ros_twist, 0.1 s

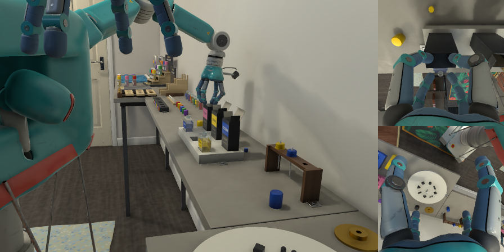R 294 -141 324, 0 0 -100, 0 100 0, 126, tips 0 -73 123, 72 0 123, 0 72 123, -72 0 123. L 335 661 133, -12 -7 -99, 91 -40 -8, 39, tips 0 26 123, 26 0 122, 0 -26 122, -25 0 123. Base. Camera 424 -423 321, -14 96 -25, 99 15 1

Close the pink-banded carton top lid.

right_twist: {linear: {x: 0.000, y: 0.000, z: 0.000}, angular: {x: 0.00, y: 0.00, z: 0.00}}
right_gripper: {position: 0.126}
right_thumb: {thumb_x: 0.000, thumb_y: 0.000, thumb_z: 0.000}
right_index: {index_x: 0.000, index_y: 0.000, index_z: 0.000}
right_middle: {middle_x: 0.000, middle_y: 0.000, middle_z: 0.000}
right_ring: {ring_x: 0.000, ring_y: 0.000, ring_z: 0.000}
left_twist: {linear: {x: 0.001, y: -0.003, z: -0.032}, angular: {x: 0.00, y: 0.00, z: 0.00}}
left_gripper: {position: 0.039}
left_thumb: {thumb_x: 0.000, thumb_y: 0.009, thumb_z: 0.006}
left_index: {index_x: 0.000, index_y: 0.000, index_z: 0.000}
left_middle: {middle_x: 0.000, middle_y: 0.000, middle_z: 0.000}
left_ring: {ring_x: 0.000, ring_y: 0.000, ring_z: 0.000}
cmd_vel: {linear: {x: 0.000, y: 0.000}, angular: {z: 0.00}}
